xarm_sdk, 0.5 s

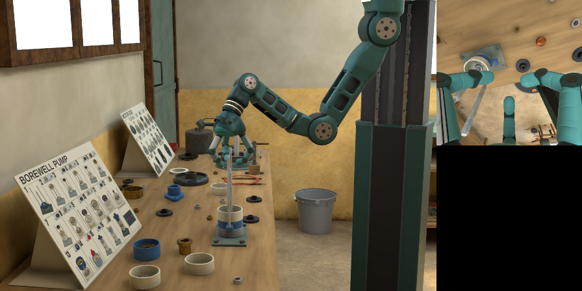R 392 -334 189, 0 0 -100, -97 26 0, 43, tips 0 -34 140, 24 14 136, -24 14 137. Base. Camera 1702 517 565, -81 -55 -20, -56 83 -2
arm.set_servo_cartesian([391.6, -334.3, 188.6, -180.0, 0.2, -105.2])
arm.set_gripper_position(247)
arm.move_thumb(0.0, -34.4, 140.3)
arm.move_index(23.8, 13.8, 136.3)
arm.move_middle(-23.9, 13.8, 136.5)
base.move(0.0, 0.0, 0.0)

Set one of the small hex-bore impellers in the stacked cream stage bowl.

arm.set_servo_cartesian([338.3, -306.2, 87.4, -179.9, 0.0, -109.7])
arm.set_gripper_position(207)
arm.move_thumb(0.0, -33.3, 137.7)
arm.move_index(21.1, 12.7, 136.3)
arm.move_middle(-21.1, 12.8, 136.5)
